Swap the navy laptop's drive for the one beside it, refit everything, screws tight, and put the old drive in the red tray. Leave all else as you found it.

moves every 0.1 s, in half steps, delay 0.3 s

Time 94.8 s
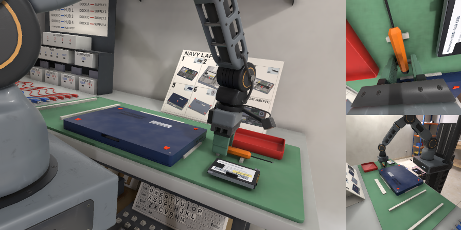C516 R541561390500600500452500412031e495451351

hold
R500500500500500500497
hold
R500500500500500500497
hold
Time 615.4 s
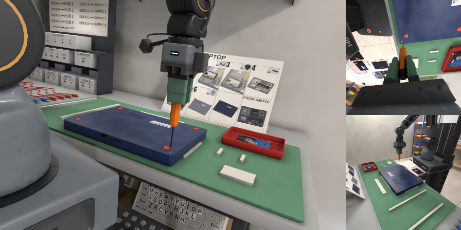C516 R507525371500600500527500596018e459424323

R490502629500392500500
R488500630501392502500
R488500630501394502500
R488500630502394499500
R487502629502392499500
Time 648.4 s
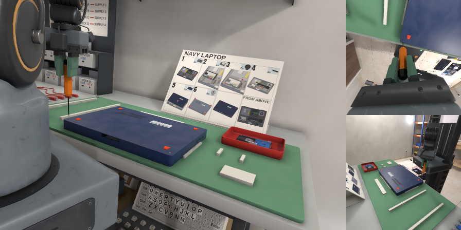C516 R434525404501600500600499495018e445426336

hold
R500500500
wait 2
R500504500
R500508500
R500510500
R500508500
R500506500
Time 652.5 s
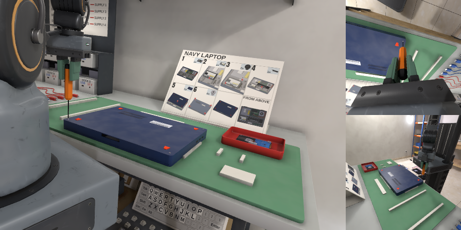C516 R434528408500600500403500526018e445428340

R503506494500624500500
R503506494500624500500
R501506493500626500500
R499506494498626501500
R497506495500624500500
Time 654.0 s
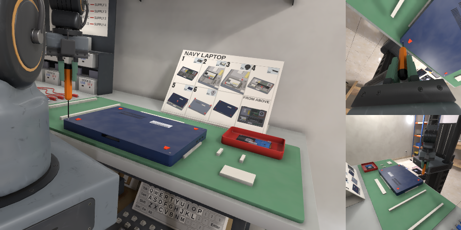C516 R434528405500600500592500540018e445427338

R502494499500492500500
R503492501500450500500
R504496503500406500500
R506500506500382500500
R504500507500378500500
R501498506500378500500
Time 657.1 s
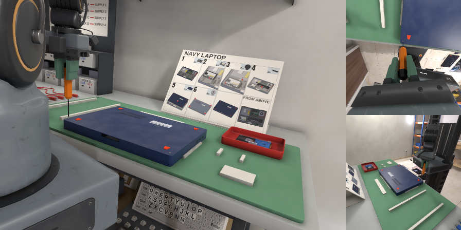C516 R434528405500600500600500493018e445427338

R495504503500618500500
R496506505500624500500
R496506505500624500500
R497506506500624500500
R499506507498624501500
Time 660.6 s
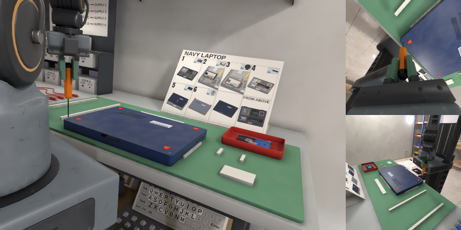C516 R435527405500600500573500568018e445427337

R501500506500378500500
R499500507500376500500
R497500506500376500500
R496500505500378500500
R496500505500378500500
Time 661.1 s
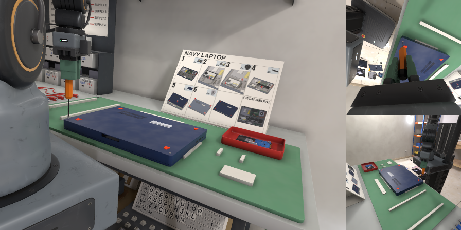C516 R435527407500600500471500596018e445427339

R495500503500376500500
R494500501502376499500
R493500499502376499500
R495500498500378500500
R495500498500378500500
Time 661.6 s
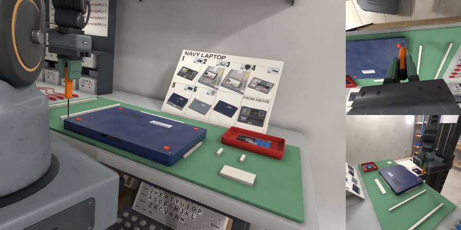C516 R434527408500600500401500515018e445428340

R494498497500376500500
R494498494500376500500
R497500495500378500500
R499500494502378499500
R501500493502376499500
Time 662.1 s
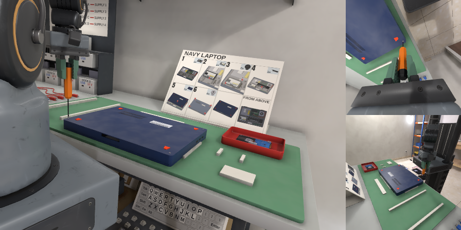C516 R432527407500600500435500424018e444428340

R501500493500376500500
R502500495500378500500
R504500495500378500500
R506500494502376499500
R507500496502376499500
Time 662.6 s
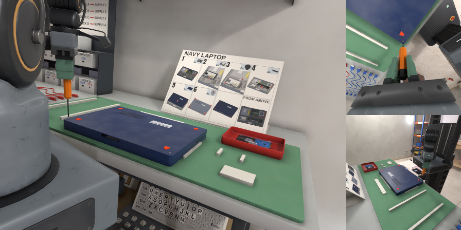C516 R432527405500600500550500413018e444427338

R506500499500386500500
R504504500500428500500
R502508499500480500500
R497506499500544500500
R494504501500594500500
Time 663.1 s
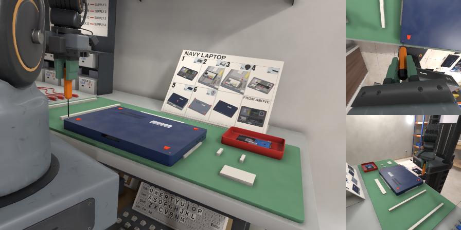C516 R434528405500600500600500492018e445427338

R493504504500618500500
R496506505500624500500
R496506505501624502500
R497506506501624502500
R499506507498624501500
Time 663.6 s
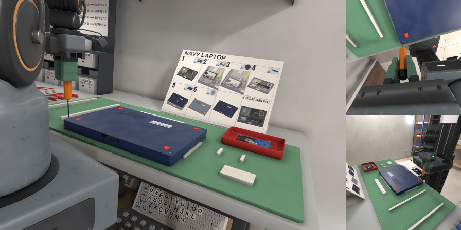C516 R433528405500600500567500426018e444427339

R499506507498626501500
R501506506500626500500
R503506505500624500500
R505506504500624500500
R506506503500626500500
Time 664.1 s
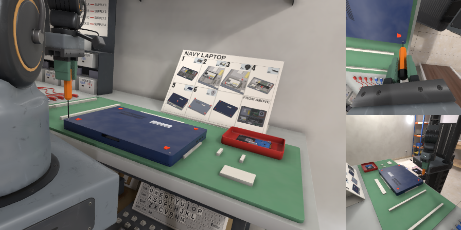C516 R432528407500600500462500407018e444428340

R506506503500626500500
R507506501498624501500
R507506501500624500500
R508506498500624500500
R507506496500624500500
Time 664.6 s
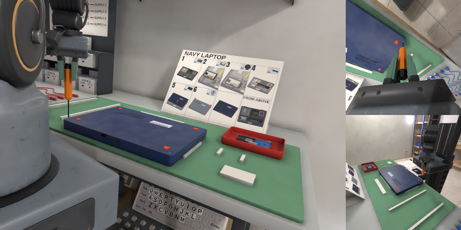C516 R434528408500600500400500494018e444428340

R506506494500626500500
R504506495500626500500
R503506494498624501500
R503506494498624501500
R501506493500626500500
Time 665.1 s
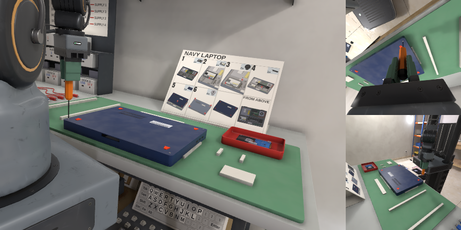C516 R435528407500600500451500587018e445428340

R498506492500626500500
R496506493500624500500
R496506493500624500500
R495506496498616501500
R496506497498576501500
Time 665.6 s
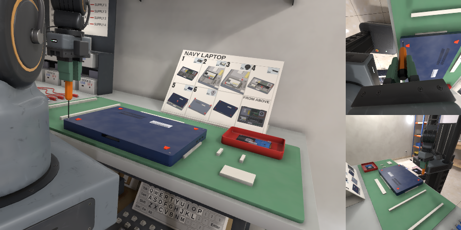C516 R435528405500600500557500582018e445427338

hold
R499506498500506500500
hold
hold
R502498499
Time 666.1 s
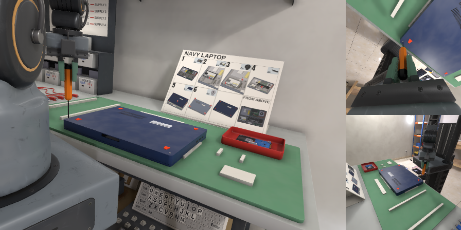C516 R434528405500600500592500539018e445427338

R502494499500492500500
R503492501500450500500
R505496504500404500500
R504500507500382500500
R504500507500378500500
R503498505500378500500
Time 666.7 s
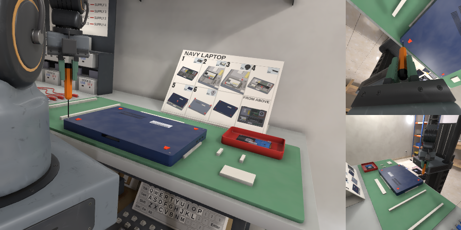C516 R435527405500600500580500560018e445427338

R501500506500378500500
R499500507500376500500
R497500506500376500500
R496500505500378500500
R495500503500378500500
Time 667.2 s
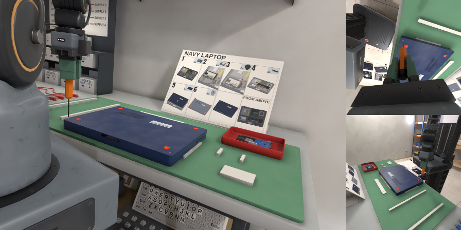C516 R435527406500600500493500600018e445427339

R495500503500376500500
R495500503500376500500
R494500501500378500500
R493500499500378500500
R494500497502376499500
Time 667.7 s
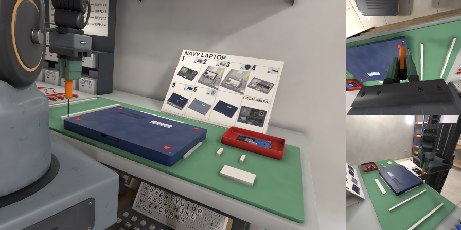C516 R434527408500600500403500526018e445428340

R495500496502376499500
R497498495500378500500
R497498495500378500500
R496500493500376500500
R498500492500376500500
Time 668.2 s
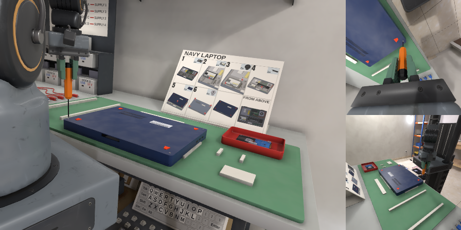C516 R433528407500600500435500424018e444428339

R501500493500378500500
R503500494500378500500
R506500494502376499500
R507500496502376499500
R505500497500378500500
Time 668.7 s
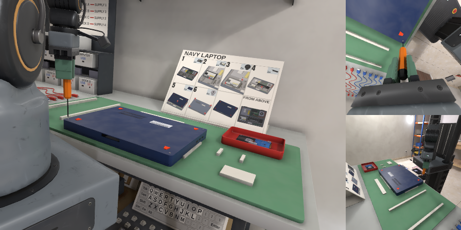C516 R432527405500600500539500408018e444427338

R505500497500386500500
R504504500500426500500
R502506499500480500500
R498508501500544500500
R494504501500594500500
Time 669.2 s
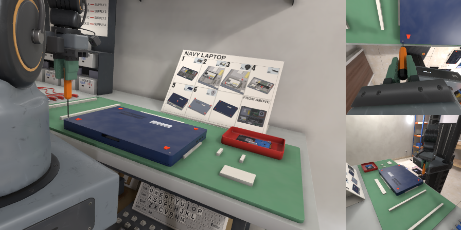C516 R433528405500600500598500482018e445427337

R495504503500618500500
R494506506500624500500
R496506505500626500500
R497506506500626500500
R499506507500626500500
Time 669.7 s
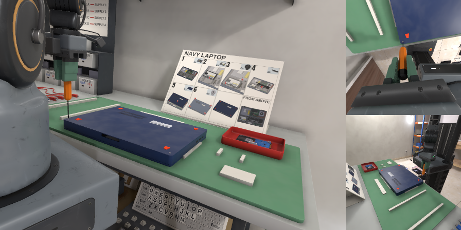C516 R433528405500600500575500434018e444427339

R499506507500624500500
R501506506500624500500
R504506507500624500500
R506506506500626500500
R507506505500626500500
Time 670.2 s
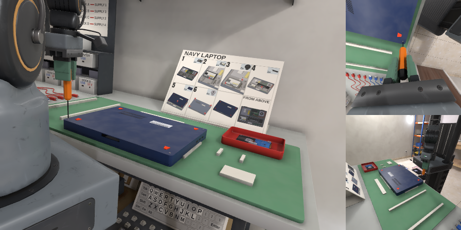C516 R432528407500600500473500404018e444428340

R506506503502626499500
R507506501502624499500
R507506501500624500500
R509506500500624500500
R508506498500626500500
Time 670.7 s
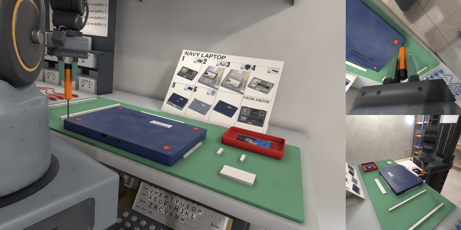C516 R433528408500600500401500483018e444428340

R507506496500626500500
R506506494500624500500
R503506494499624498500
R502506492499626498500
R501506493500626500500
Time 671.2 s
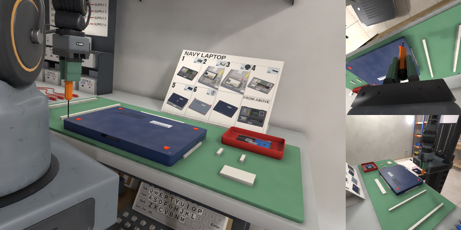C516 R435528407499600500441500581018e445428340

R501506493500624500500
R497506495498624501500
R495506496500626500500
R495506496500618500500
R496506497500576500500
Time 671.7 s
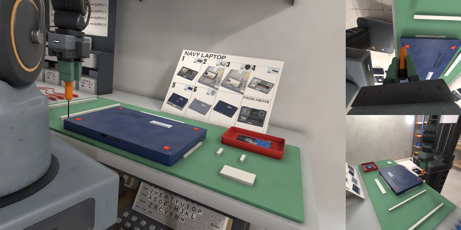C516 R435528405500600500547500588018e445427339

hold
R500506500500506500500
hold
R500504500
R500498500
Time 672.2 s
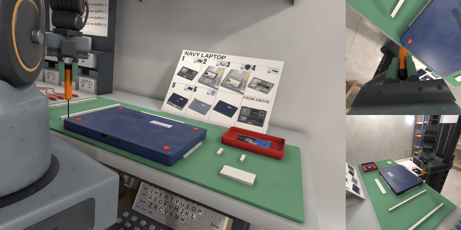C516 R434528405500600500592500540018e445427338

R500494500500492500500
R503492501500450500500
R505496502500406500500
R505500504500384500500
R504500507500378500500
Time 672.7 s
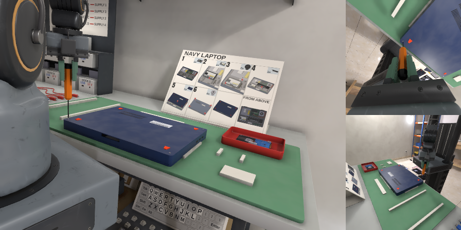C516 R434528405500600500585500552018e445427338

R502500508500376500500
R501500506500376500500
R498500505500378500500
R498500505500378500500
R497500506500376500500
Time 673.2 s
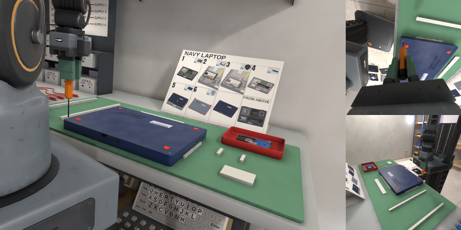C516 R435528406500600500492500600018e445427339

R496500505500376500500
R495500503500378500500
R494500501500378500500
R494498501500376500500
R493498499500376500500
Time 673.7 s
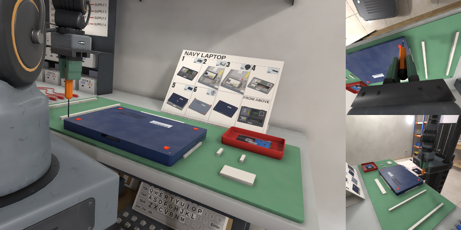C516 R434528408500600500407500537018e445428340

R494500497502378499500
R495500496502378499500
R495500496500376500500
R497500495500376500500
R498500492500378500500
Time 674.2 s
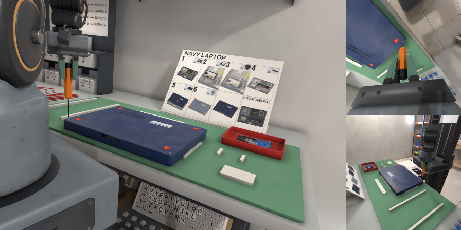C516 R433528407500600500426500433018e444428340

R498500492500378500500
R501500493500376500500
R503500494500376500500
R504500495502378499500
R505500497502378499500
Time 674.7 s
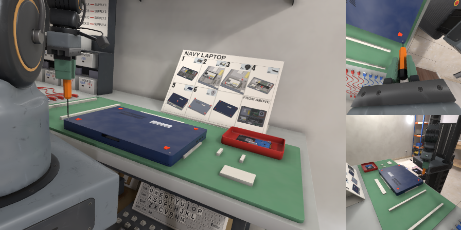C516 R432528406500600500529500404018e444427339

R505498497500376500500
R507498496500384500500
R503504498500426500500
R503508501
R501506502500496500500
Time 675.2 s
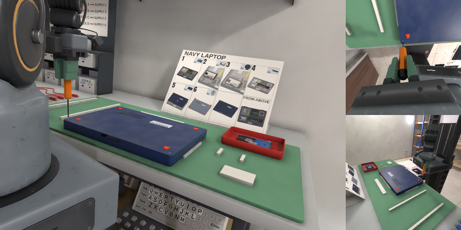C516 R433527404500600500598500483018e445427337

R500502500
hold
hold
R497504499500550500500
R496504500500600500500
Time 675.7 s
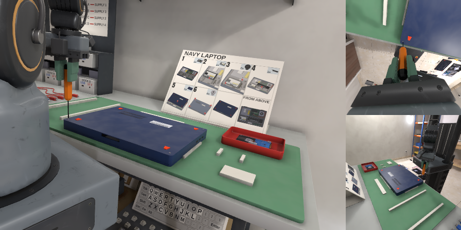C516 R434528405500600500600500495018e445427338

R495506503500622500500
R496508505498624501500
R496508505498624501500
R497508506500624500500
R498508505500624500500
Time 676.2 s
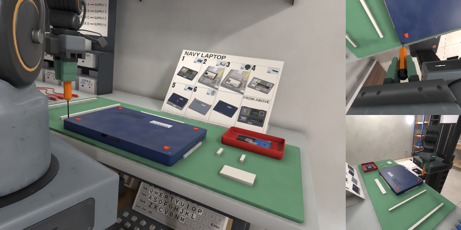C516 R433528405500600500567500425018e444427339

R501508506500620500500
R501508506501602502500
R503508505500580500500
R502508503500568500500
R502508503500566500500
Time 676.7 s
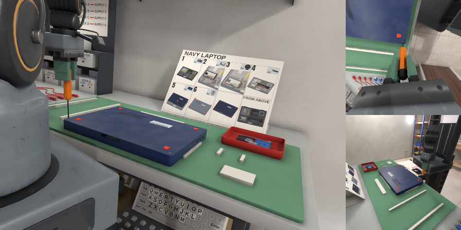C516 R432529407500600500468500405018e444428340

R504508503500566500500
R504508503500566500500
R504508503500568500500
R504508503500566500500
R504508503500566500500
